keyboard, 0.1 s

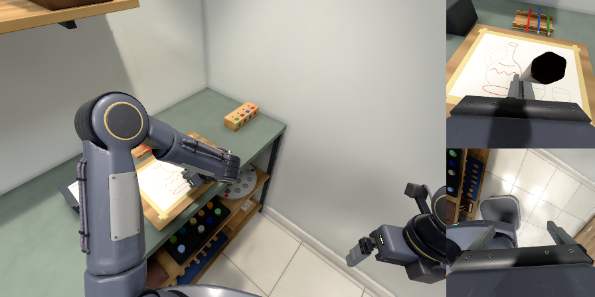R 320 461 127, 0 100 0, 98 0 -20, 110. L -131 586 466, -64 63 44, 57 0 82, 6. Base. Camera 627, 0 71 71, 100 0 0

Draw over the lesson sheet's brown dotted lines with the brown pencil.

L> d1 s2 x6
